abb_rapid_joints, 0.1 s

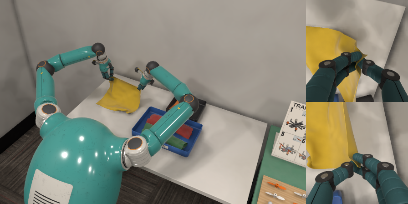R joints 130 54 -78 90 98 -64 70, 619 7 133, 31 41 -86, 95 -14 27, 0, tips 0 -3 144, 12 1 147, -12 -1 146. L joints 117 72 -61 96 -90 89 52, 612 209 135, 31 -10 -95, 95 3 31, 0, tips 0 7 146, 12 0 145, -12 -5 148. Torso joints 318. Base. Camera -632 -590 1163, 71 29 -64, 42 -91 5
T_ROB_R: MoveAbsJ [129.7,54.5,-77.8,89.5,97.8,-64.1,70.1], vmax, fine, tool0;
T_ROB_R: g_MoveTo 0.0;
T_ROB_R: Set_thumb [0.0,-3.3,144.3];
T_ROB_R: Set_index [11.5,0.6,146.7];
T_ROB_R: Set_middle [-11.5,-1.0,145.6];
T_ROB_L: MoveAbsJ [116.9,72.5,-60.7,95.7,-90.1,89.1,52.2], vmax, fine, tool0;
T_ROB_L: g_MoveTo 0.0;
T_ROB_L: Set_thumb [0.0,6.9,145.8];
T_ROB_L: Set_index [11.5,0.3,144.7];
T_ROB_L: Set_middle [-11.5,-4.6,147.6];
Set_torso [318.4];
Set_base [0.0,0.0,0.0];

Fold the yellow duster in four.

T_ROB_R: MoveAbsJ [131.0,55.1,-77.3,90.0,98.1,-65.6,70.8], vmax, fine, tool0;
T_ROB_R: Set_thumb [0.0,20.3,128.8];
T_ROB_R: Set_index [11.5,-20.2,134.3];
T_ROB_R: Set_middle [-11.5,-19.1,135.1];
T_ROB_L: MoveAbsJ [118.3,72.3,-60.1,95.1,-89.4,90.8,52.2], vmax, fine, tool0;
T_ROB_L: g_MoveTo 0.3;
T_ROB_L: Set_thumb [0.0,-20.6,128.5];
T_ROB_L: Set_index [11.5,16.1,135.9];
T_ROB_L: Set_middle [-11.5,18.6,134.7];
Set_base [0.0,0.1,0.0];
